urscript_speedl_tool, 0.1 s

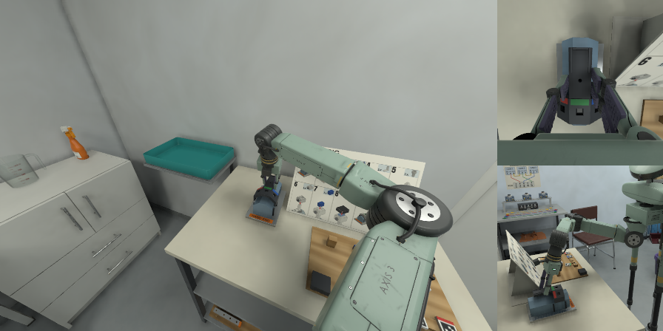R 93 437 567, 12 94 30, 93 0 -37, 37. Base. Camera 1360, 0 53 85, 100 0 0

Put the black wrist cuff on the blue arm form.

speedl(in_tool([-0.014, 0.003, 0.039, 0.00, 0.00, 0.00]), a=5)
rq_move(195)
set_base([0.000, 0.000, 0.00])
